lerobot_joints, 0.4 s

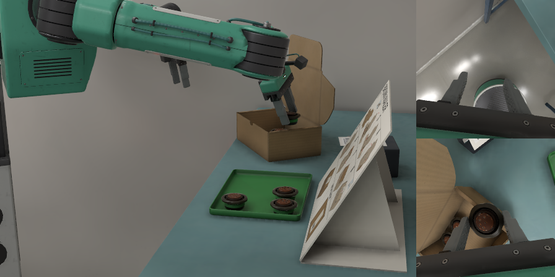R joints 77 27 -90 95 -122 78 -62, 655 -73 1009, 35 0 -94, -67 -70 -25, 55. L joints 45 69 -53 123 65 -86 57, 492 361 1026, 19 3 -98, 15 -99 0, 60. Torso joints 765. Base. Camera -114 -1681 1475, 31 91 -29, 95 -33 -2
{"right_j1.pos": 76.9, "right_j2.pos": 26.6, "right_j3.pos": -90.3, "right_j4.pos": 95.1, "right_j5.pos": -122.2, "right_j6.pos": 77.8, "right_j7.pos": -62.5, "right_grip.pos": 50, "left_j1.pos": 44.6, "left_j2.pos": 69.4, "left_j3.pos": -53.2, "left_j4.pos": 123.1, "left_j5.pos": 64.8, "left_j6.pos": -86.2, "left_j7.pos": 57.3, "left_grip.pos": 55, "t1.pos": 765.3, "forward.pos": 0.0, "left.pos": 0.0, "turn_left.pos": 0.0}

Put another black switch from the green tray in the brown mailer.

{"right_j1.pos": 77.1, "right_j2.pos": 16.1, "right_j3.pos": -89.9, "right_j4.pos": 79.4, "right_j5.pos": -121.2, "right_j6.pos": 75.2, "right_j7.pos": -67.2, "right_grip.pos": 40, "left_j1.pos": 44.6, "left_j2.pos": 69.4, "left_j3.pos": -53.2, "left_j4.pos": 123.3, "left_j5.pos": 64.8, "left_j6.pos": -86.3, "left_j7.pos": 57.5, "left_grip.pos": 55, "t1.pos": 765.4, "forward.pos": -0.2, "left.pos": 0.0, "turn_left.pos": 0.0}
